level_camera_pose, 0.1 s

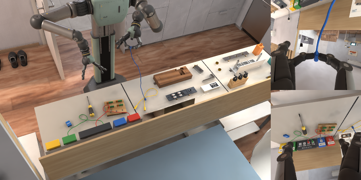R -217 1359 1239, 31 79 -54, 91 -9 40, 126, tips 0 -76 145, 23 102 130, 0 74 146, -23 101 130. L 45 1008 1156, -18 38 -91, 98 11 -14, 7, tips 0 14 129, 23 -77 145, 0 -10 131, -23 -88 140. Base. Camera 1558, 6 77 63, 100 -7 0
R446840560531579446591491540126t500500500i500500500m500500500r500500500 L511752539482538409598511486007t500500500i500500500m500500500r500500500 B500500500

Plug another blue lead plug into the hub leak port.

Ri500502499r500501499 L505743545478533408598504478000t500483488i500501500m500526481
